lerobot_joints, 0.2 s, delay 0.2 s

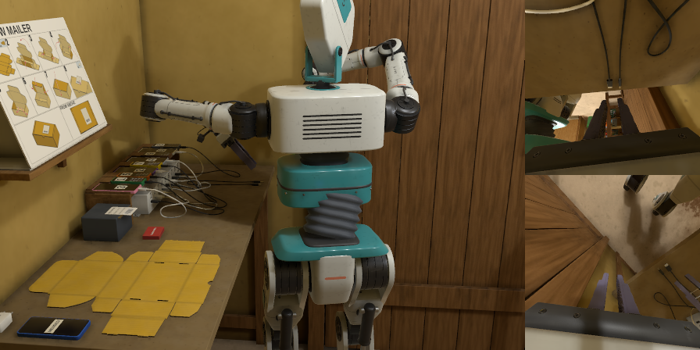R joints 121 12 -118 87 116 -65 39, 512 -20 153, 17 8 -98, -44 90 0, 20. L joints 100 63 -112 101 132 -62 -77, 427 187 82, -10 -63 -77, 99 -15 -1, 25. Torso joints 356. Base. Camera -1630 354 703, 95 -9 -31, -10 -99 -2
{"right_j1.pos": 121.1, "right_j2.pos": 12.3, "right_j3.pos": -118.1, "right_j4.pos": 87.2, "right_j5.pos": 115.5, "right_j6.pos": -65.2, "right_j7.pos": 39.0, "right_grip.pos": 15, "left_j1.pos": 100.0, "left_j2.pos": 62.7, "left_j3.pos": -112.0, "left_j4.pos": 100.6, "left_j5.pos": 132.2, "left_j6.pos": -62.1, "left_j7.pos": -76.9, "left_grip.pos": 19, "t1.pos": 356.3, "forward.pos": 0.0, "left.pos": 0.0, "turn_left.pos": 0.0}

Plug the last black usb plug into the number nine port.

{"right_j1.pos": 121.1, "right_j2.pos": 12.4, "right_j3.pos": -118.1, "right_j4.pos": 87.2, "right_j5.pos": 115.5, "right_j6.pos": -65.2, "right_j7.pos": 39.0, "right_grip.pos": 15, "left_j1.pos": 98.0, "left_j2.pos": 61.1, "left_j3.pos": -111.1, "left_j4.pos": 98.3, "left_j5.pos": 133.5, "left_j6.pos": -64.3, "left_j7.pos": -82.0, "left_grip.pos": 19, "t1.pos": 356.6, "forward.pos": 0.0, "left.pos": 0.1, "turn_left.pos": 0.0}
